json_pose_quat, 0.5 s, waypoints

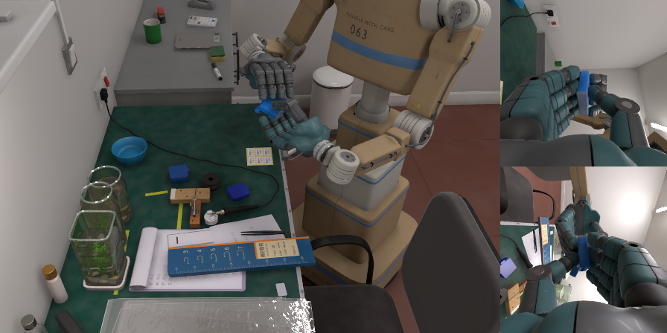R 454 -110 305, 55 82 -14, 1 16 99, 12, tips 0 -21 178, 43 17 183, 14 17 183, -14 17 183, -43 17 183. L 494 -64 292, -13 -98 15, 4 14 99, 12, tips 0 20 179, 43 -17 183, 14 -17 183, -14 -17 183, -43 -17 183. Camera 1411 664 1075, -56 -51 -65, -68 74 0
{"right": {"position": [0.454, -0.110, 0.305], "rotation": [0.216, 0.190, 0.730, 0.620], "gripper": 0.012, "thumb": [0.000, -0.021, 0.178], "index": [0.043, 0.017, 0.183], "middle": [0.014, 0.017, 0.183], "ring": [-0.014, 0.017, 0.183], "little": [-0.043, 0.017, 0.183]}, "left": {"position": [0.494, -0.064, 0.292], "rotation": [0.756, 0.651, -0.037, -0.061], "gripper": 0.012, "thumb": [0.000, 0.020, 0.179], "index": [0.043, -0.017, 0.183], "middle": [0.014, -0.017, 0.183], "ring": [-0.014, -0.017, 0.183], "little": [-0.043, -0.017, 0.183]}}

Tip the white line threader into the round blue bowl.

{"right": {"position": [0.454, -0.111, 0.303], "rotation": [0.216, 0.191, 0.733, 0.616], "gripper": 0.000, "thumb": [0.000, -0.005, 0.172], "index": [0.043, 0.008, 0.180], "middle": [0.014, 0.007, 0.180], "ring": [-0.014, 0.007, 0.180], "little": [-0.043, 0.008, 0.180]}, "left": {"position": [0.495, -0.063, 0.293], "rotation": [0.756, 0.651, -0.035, -0.063], "gripper": 0.017, "thumb": [0.000, 0.023, 0.180], "index": [0.043, -0.020, 0.183], "middle": [0.014, -0.020, 0.183], "ring": [-0.014, -0.020, 0.183], "little": [-0.043, -0.020, 0.183]}}
